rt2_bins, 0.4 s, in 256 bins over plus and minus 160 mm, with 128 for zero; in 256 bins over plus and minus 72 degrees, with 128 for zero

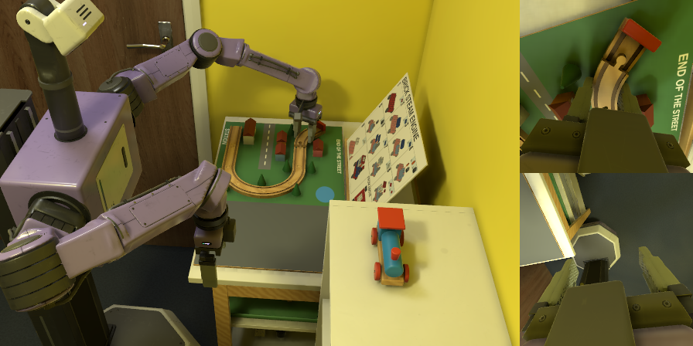R 383 -182 992, 0 0 -100, 0 -100 0, 94. L 541 560 770, 0 0 -100, 91 -41 0, 40. Base. Camera 562 -923 1882, -9 75 -65, 99 11 -1

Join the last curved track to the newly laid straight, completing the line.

0 128 128 128 128 128 128 0 128 128 123 128 128 128 180 128 128 128
